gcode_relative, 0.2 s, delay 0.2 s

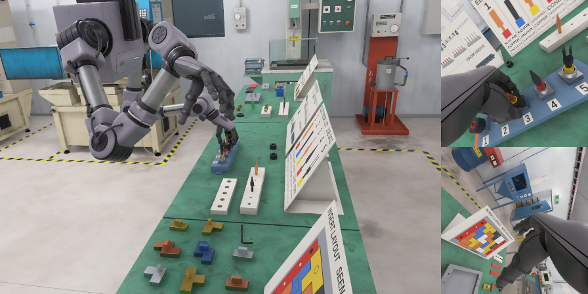R 483 -506 443, 3 -58 -82, 95 -23 19, 96, tips 15 -12 123, 26 105 124, 5 106 125, -16 106 122, -40 102 103. L 370 270 64, -1 -1 -100, -100 -4 1, 28, tips 15 -26 125, 23 -70 126, 5 -68 126, -11 -40 65, -27 -38 58. Base. Camera 670 -1210 666, -20 90 -38, 98 19 -6

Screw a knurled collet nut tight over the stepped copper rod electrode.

T2 G91 G1 X-0.2 Y0.8 Z-0.2 A0.3 B-0.1 C-19.7 S10.9
T2 M100 (thumb) 1.9 -13.8 -2.9
T2 M100 (index) -0.4 6.3 -0.4
T2 M100 (middle) 0.0 4.6 -1.5
T2 M100 (ring) 0.1 0.1 -3.2
T2 M100 (little) 0.1 0.0 -3.1
